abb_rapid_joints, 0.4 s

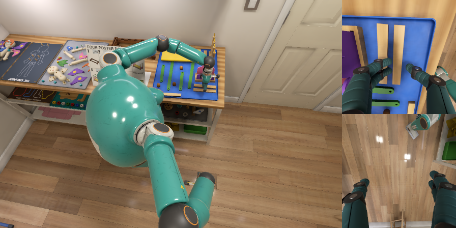R joints 64 134 -113 144 69 -36 -22, 112 -455 64, 1 1 -100, 64 77 1, 126, tips 0 -75 146, 12 74 147, -12 74 147. L joints 91 30 -86 67 -90 74 -75, 543 55 47, 0 0 -100, -65 -76 -1, 29, tips 0 23 145, 12 -23 147, -12 -23 147. Torso joints 473. Base. Camera -35 -505 1024, 23 45 -86, 84 -54 -5
T_ROB_R: MoveAbsJ [64.3,133.5,-112.6,143.6,69.0,-36.2,-21.6], vmax, fine, tool0;
T_ROB_R: g_MoveTo 126.1;
T_ROB_R: Set_thumb [0.0,-74.9,145.6];
T_ROB_R: Set_index [11.5,73.7,146.7];
T_ROB_R: Set_middle [-11.5,73.7,146.7];
T_ROB_L: MoveAbsJ [90.7,29.7,-85.7,66.7,-90.4,74.3,-74.7], vmax, fine, tool0;
T_ROB_L: g_MoveTo 28.7;
T_ROB_L: Set_thumb [0.0,23.2,145.3];
T_ROB_L: Set_index [11.5,-22.6,146.6];
T_ROB_L: Set_middle [-11.5,-22.6,146.6];
Set_torso [473.1];
Set_base [0.0,0.0,0.0];

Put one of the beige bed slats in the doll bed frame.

T_ROB_R: Set_index [11.5,73.6,146.8];
T_ROB_R: Set_middle [-11.5,73.6,146.8];
T_ROB_L: MoveAbsJ [89.3,28.6,-86.2,65.2,-91.3,73.0,-75.2], vmax, fine, tool0;
T_ROB_L: g_MoveTo 29.0;
T_ROB_L: Set_index [11.5,-22.4,146.9];
T_ROB_L: Set_middle [-11.5,-22.4,146.9];
